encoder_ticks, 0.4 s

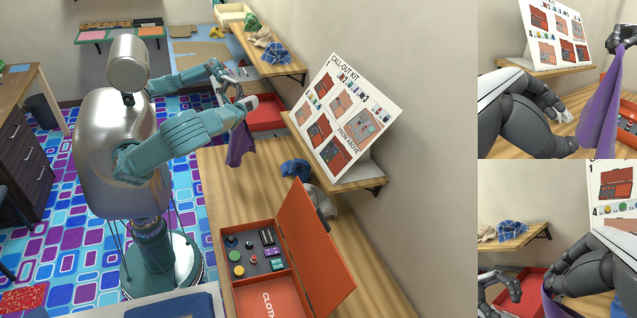R joints 152 32 -137 121 150 10 48, 471 18 420, -8 89 -45, 99 13 7, 0, tips 16 46 124, 21 53 126, 4 45 124. L joints 45 58 -20 104 120 -63 9, 464 203 316, -27 -79 -55, -86 46 -22, 37, tips 15 -21 124, 21 -73 126, 4 -73 126. Torso joints 297. Base. Camera 234 -949 1012, 17 73 -66, 97 -23 0
3782,2415,491,3423,3753,2157,2595,0,16,46,124,21,53,126,4,45,124,2561,2713,1819,3229,3418,1332,2155,37,15,-21,124,21,-73,126,4,-73,126,297,0,0,2048

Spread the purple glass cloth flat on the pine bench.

3907,2374,437,3405,3690,2065,2674,0,18,73,111,19,32,116,5,40,121,2367,2723,1868,3266,3462,1480,2173,39,15,-20,124,21,-74,126,4,-74,126,297,0,0,2048
